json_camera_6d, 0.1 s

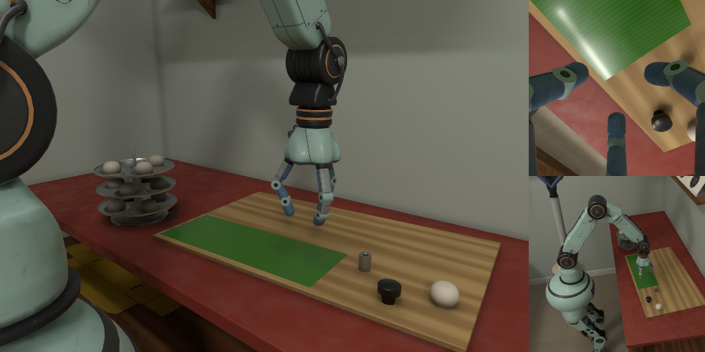R 81 60 678, -1 96 26, 97 7 -22, 54, tips 0 -35 146, 30 17 146, -30 17 146. Base. Camera 362, -1 -97 -26
{"arm": {"position": [0.081, 0.060, 0.678], "rotation": [0.227, -0.256, 0.940, 0.974, 0.066, -0.217], "gripper": 0.054, "thumb": [0.000, -0.035, 0.146], "index": [0.030, 0.017, 0.146], "middle": [-0.030, 0.017, 0.146]}, "base": [0.000, 0.000, 0.000]}

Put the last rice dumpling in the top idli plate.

{"arm": {"position": [0.128, 0.077, 0.661], "rotation": [0.278, -0.255, 0.926, 0.961, 0.068, -0.270], "gripper": 0.054, "thumb": [0.000, -0.035, 0.146], "index": [0.030, 0.017, 0.146], "middle": [-0.030, 0.017, 0.146]}, "base": [0.000, 0.000, 0.000]}
